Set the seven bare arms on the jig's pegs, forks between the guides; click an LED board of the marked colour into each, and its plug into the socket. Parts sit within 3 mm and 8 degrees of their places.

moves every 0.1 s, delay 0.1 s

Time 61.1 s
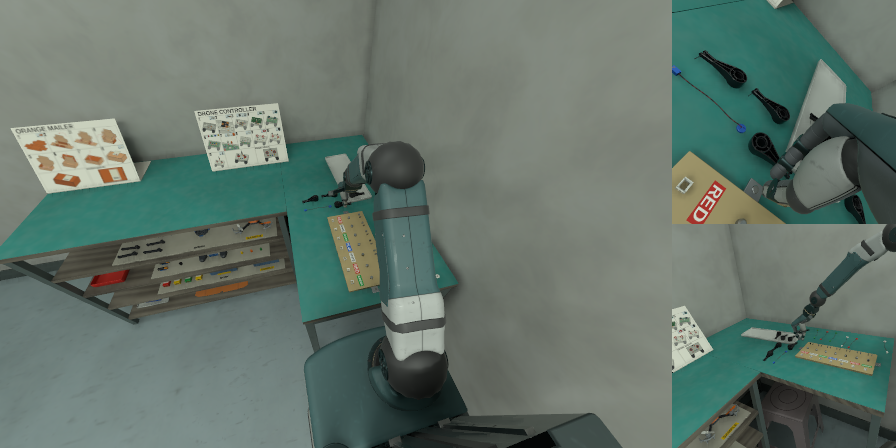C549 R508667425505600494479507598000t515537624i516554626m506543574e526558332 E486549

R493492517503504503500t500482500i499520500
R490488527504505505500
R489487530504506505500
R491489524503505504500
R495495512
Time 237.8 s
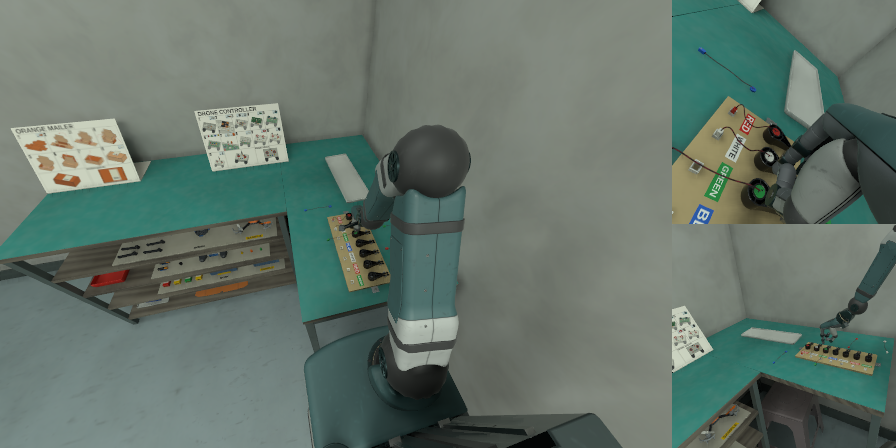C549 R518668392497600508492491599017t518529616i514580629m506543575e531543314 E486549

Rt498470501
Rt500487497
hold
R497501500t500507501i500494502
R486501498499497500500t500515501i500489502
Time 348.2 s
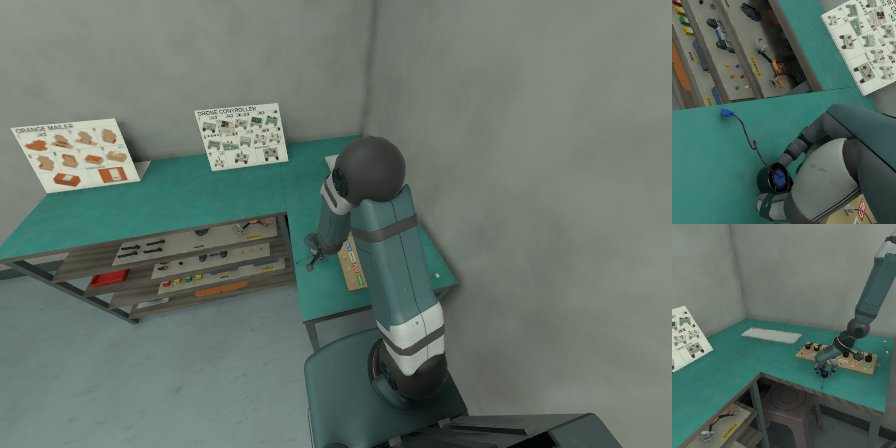C549 R481681369512599510436500577017t515524624i515570625m506543575e512547314 E486549

Ri500495500
Rt500503500i500495500
Rt500501500i500497499m500500499
Rt500504499i501495498m500500497
hold
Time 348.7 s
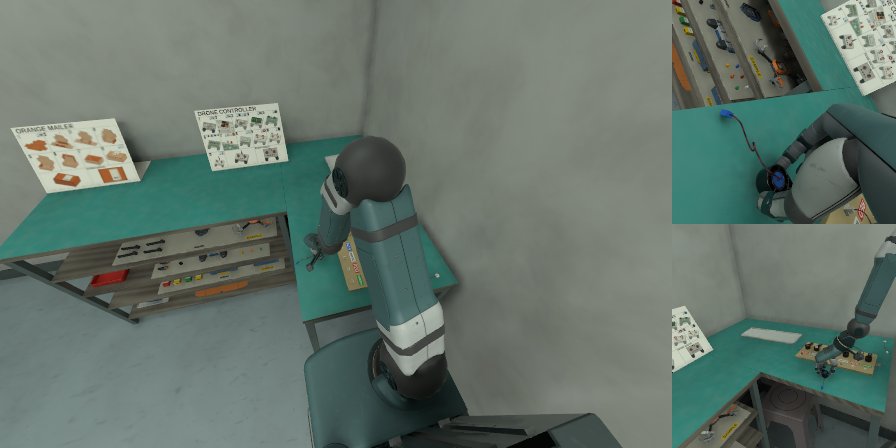C549 R481681369512599510436500577015t515525624i515567626m506543574e512547314 E486549

Rt501506499i501495499m500500497
Rt500506499m500500497
Rm500500497
Rm500500497
hold
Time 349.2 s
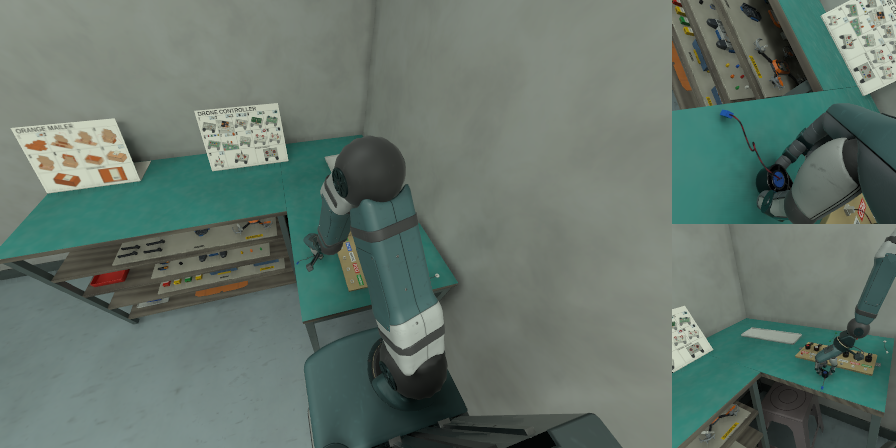C549 R481681369512599510436500577014t515526624i516566625m506544569e512547314 E486549

R500492500i500494499m500500497
R500479500
R510470504499505501500
R526468512498513503500
R544475519496521505500
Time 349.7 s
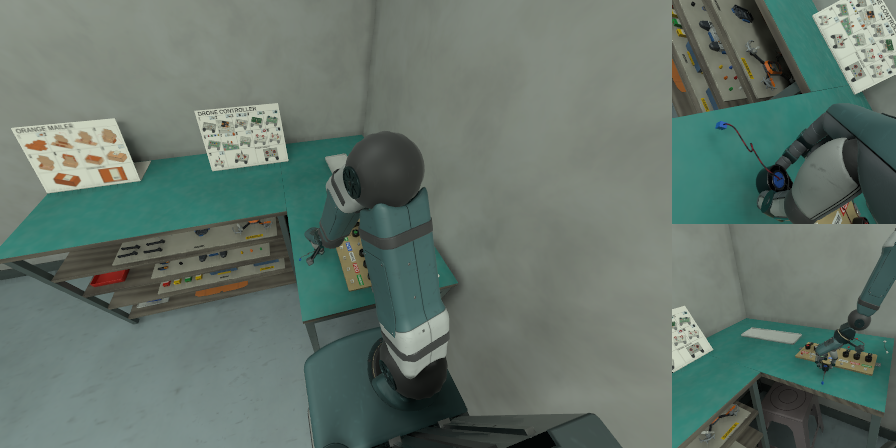C549 R484672370511599508440500580014t515525624i515566625m506544566e516543309 E486549

R557487522495526506500
R565495522495529507500
R567497519495530508500
R562498514496527507500
R550498508498521505500
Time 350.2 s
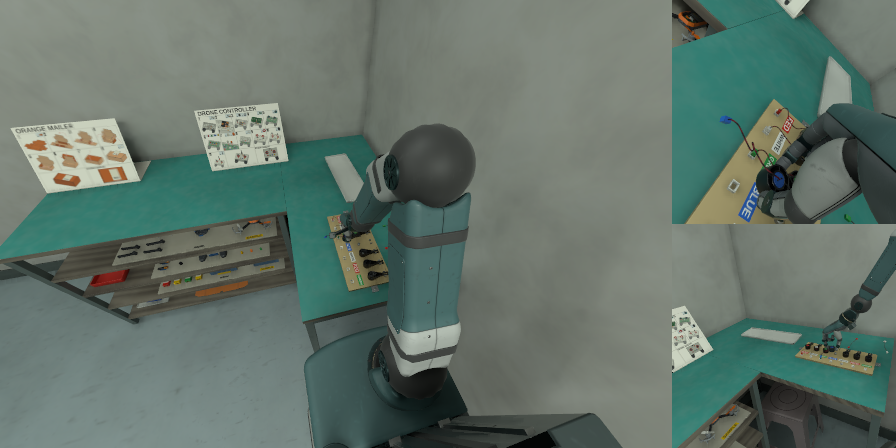C549 R515666381498600496489504599014t515525624i515566625m506544566e530539306 E486549

R533499504499513503500
R517500502
hold
hold
R502500500500500500500
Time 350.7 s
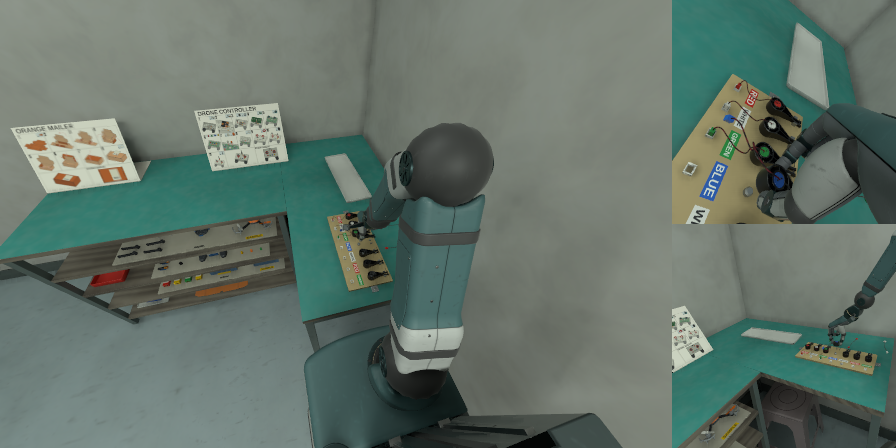C549 R523666382495600495500505600014t515525624i515566625m506544566e533539307 E486549

R501500500
hold
hold
hold
R488499498499500502500
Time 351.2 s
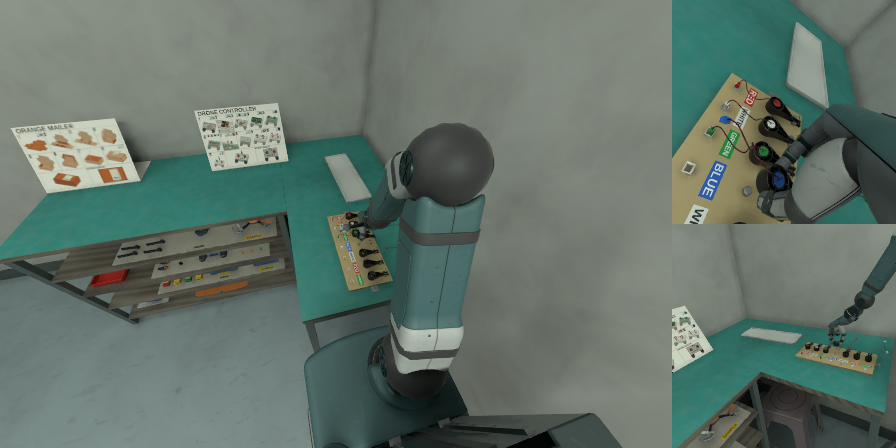C549 R523666382495600495500505600014t515525624i515566625m506544566e533539307 E486549

R475499495498501504500
R463499492498501506500
R456499489497501508500
R452499486496501508500
R452498483495501508500
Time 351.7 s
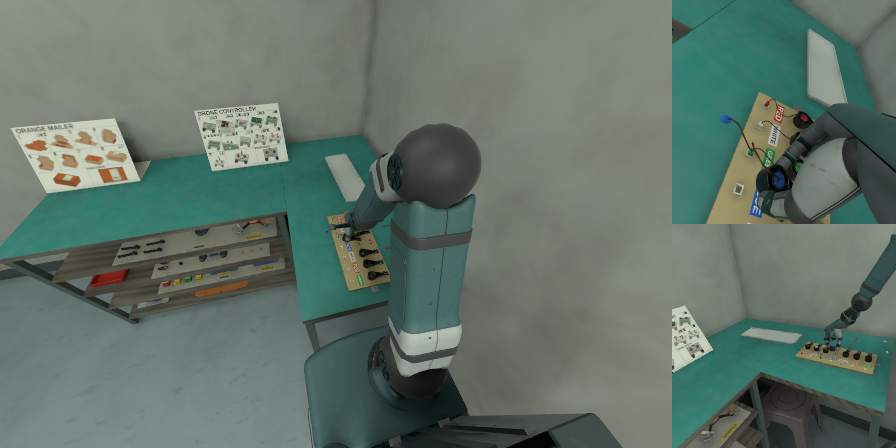C549 R507665378485599491501509600014t515525624i515566625m506544566e529539305 E486549

R453498481495501508500
R455500480496502507500
R464509482496501506500
R475518487497501504500
R485523493
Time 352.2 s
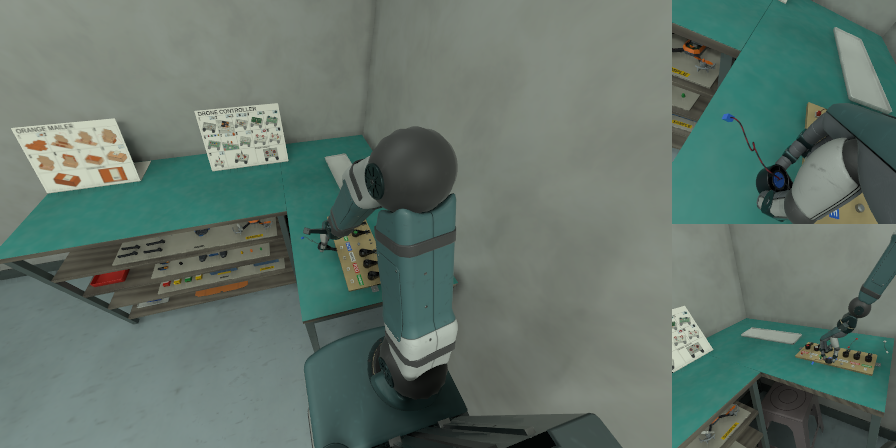C549 R485668368474595484502517598014t515525624i515566625m506544566e520540305 E486549

R493523497
R496522498500499500500
R497519499
R497515499
R498511499
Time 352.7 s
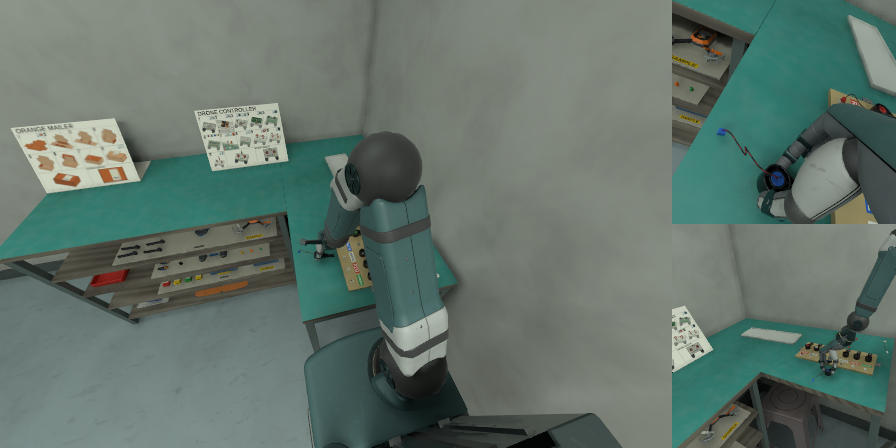C549 R483679367473595483501518598014t515525624i515566625m506544566e515545313 E486549

R499506499
hold
R500501500500500500500
hold
Rt501504499i501496499
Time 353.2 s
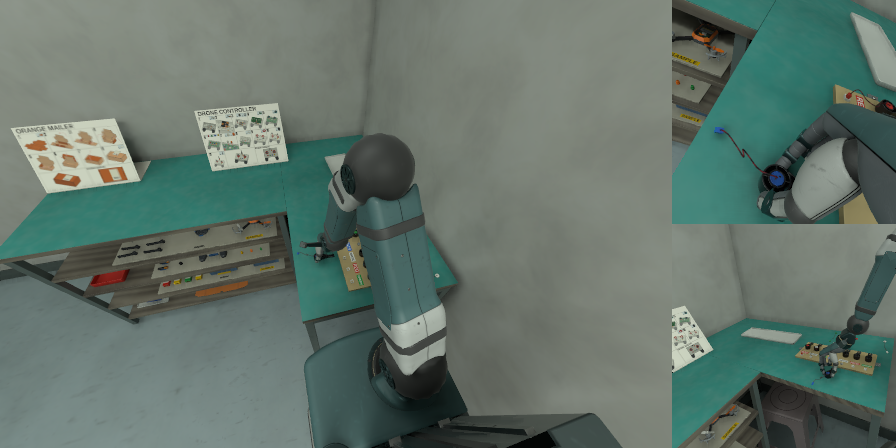C549 R482681367473595483501518598014t515525624i515566625m506544566e515546314 E486549

Rt500502500i500499500
Rt500499500i500501500
Rt500497500i500504500
Rt500496500i500505500
hold
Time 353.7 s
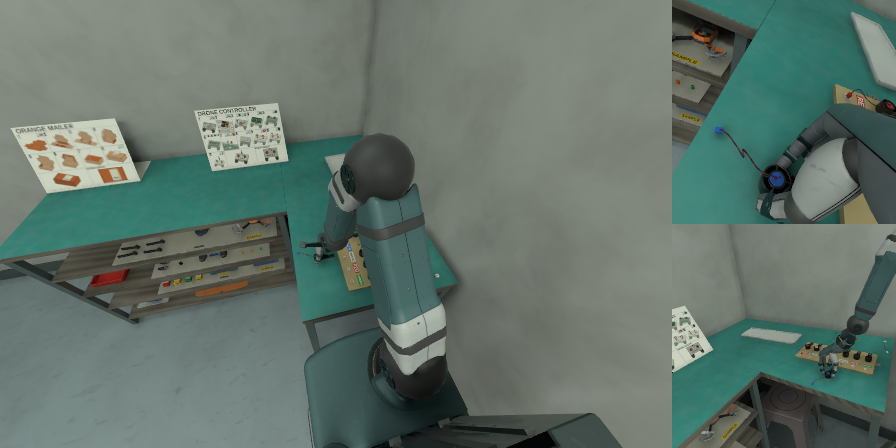C549 R482681367473595483501518598019t515522624i515569625m506544566e515546315 E486549

Rt500499500i500504500m500500503
Ri500502500m500500505
Rm500500506
Rm500500505
Rm500500502
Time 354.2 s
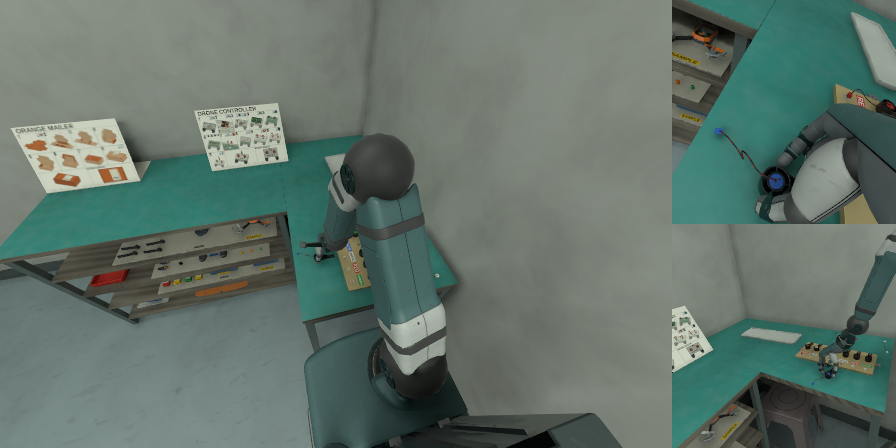C549 R482681367473595483501518598021t515521624i515572625m506543571e515546315 E486549

Rm500500502
R500498500
R500489500501499500500
R499479500502497499500
R497471501506488496500
R494469502511479492500
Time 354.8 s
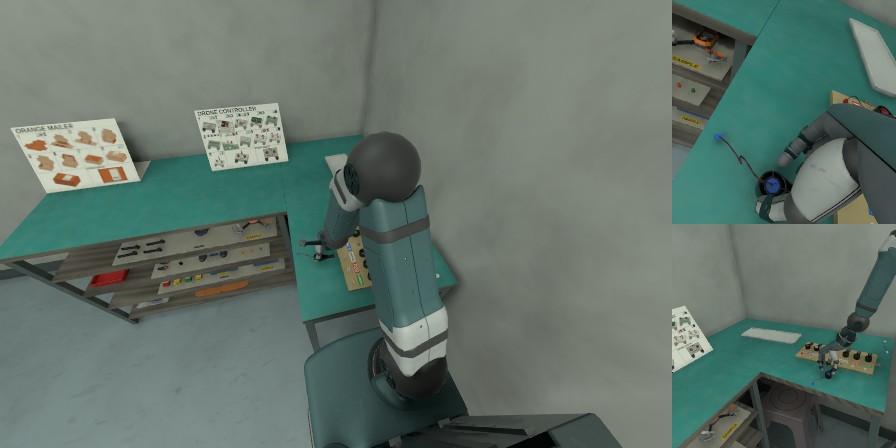C549 R482675367475595484498516599021t515521624i515572625m506543574e517542309 E486549

R493473503513477491500
R494480502512481492500m500500501
R496490501507489495500
hold
R500500500
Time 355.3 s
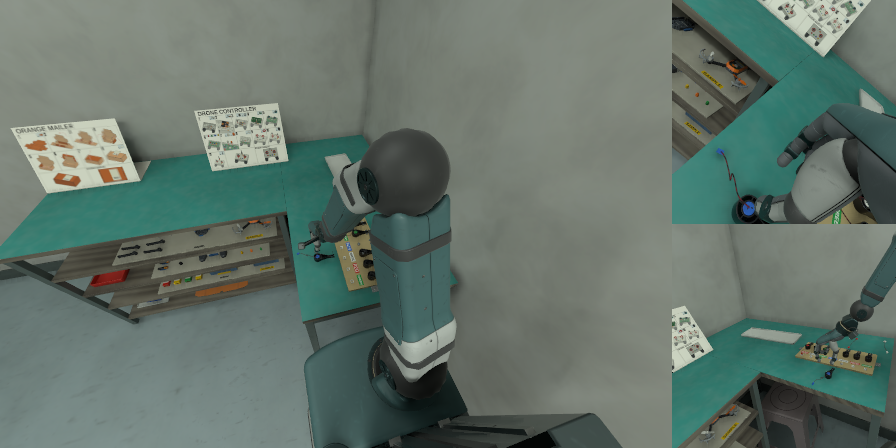C549 R480665368490599497468500595021t515521624i515572625m506543574e519538302 E486549

R500500500500500500500
hold
hold
Rt500497501i499505501
Rt500487502i499516502
Rt500475501i500526500
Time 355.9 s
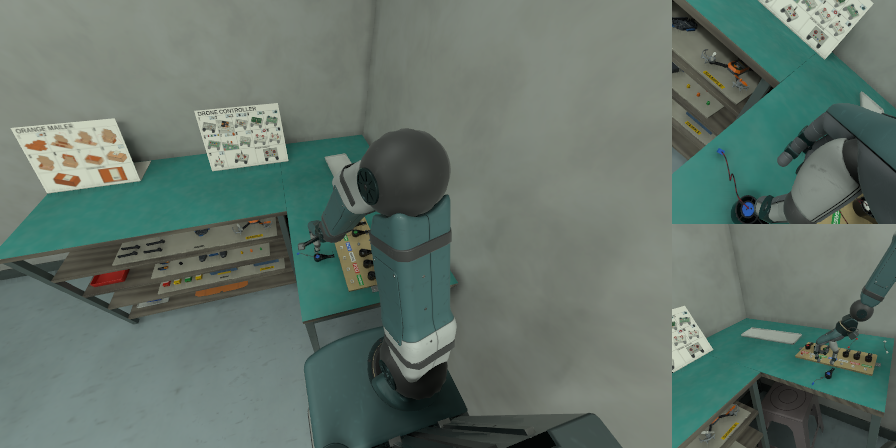C549 R480665368490599497468500595024t515519625i515575626m506543574e519538302 E486549

Rt501472498i501526497
Rt500479496i501518496
hold
Rt500495499
hold
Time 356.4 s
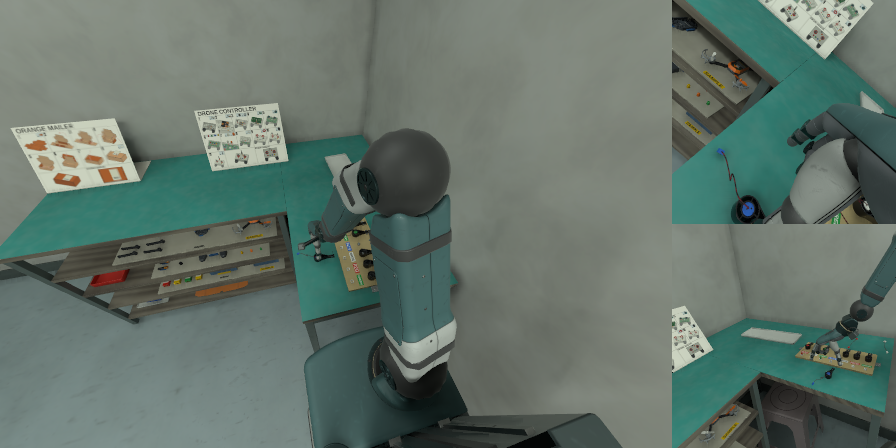C549 R480665368490599497468500595070t515489623i515605624m506543574e519538302 E486549

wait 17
Rt500502501i500498501
Rt500516501i500483499
Ri500482499
Rt500512501i500486496
Rt501506500i501487483
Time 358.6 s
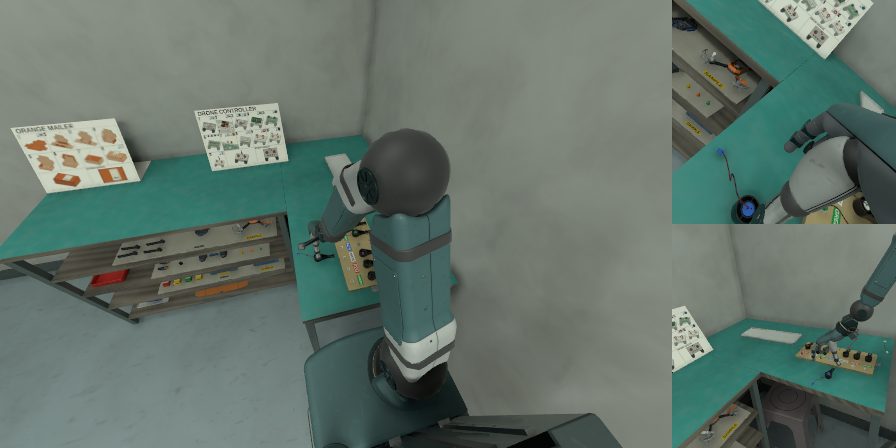C549 R480665368490599497468500595054t515497624i515591624m506543574e519538302 E486549

Ri501489485
Ri501490488
Rt500503495i501491497
Rt500510488i501488500
Rt500512483i501488500
